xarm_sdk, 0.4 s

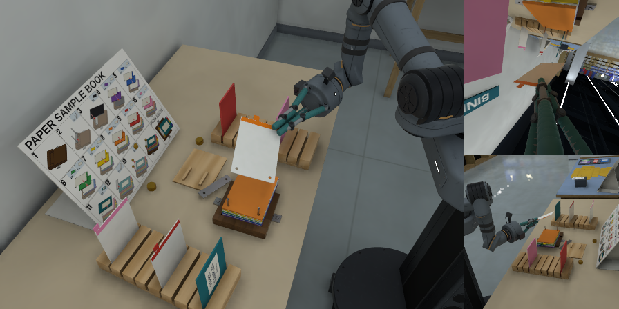R 497 2 204, 61 79 -7, -48 30 -82, 5. Base. Camera 514 709 832, 9 -69 -72, -99 -13 0
arm.set_servo_cartesian([496.7, 2.4, 204.0, -95.0, 34.2, -40.7])
arm.set_gripper_position(36)
base.move(0.0, 0.0, 0.0)

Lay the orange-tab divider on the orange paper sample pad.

arm.set_servo_cartesian([499.5, 19.6, 154.4, -95.5, 52.9, -52.0])
arm.set_gripper_position(0)
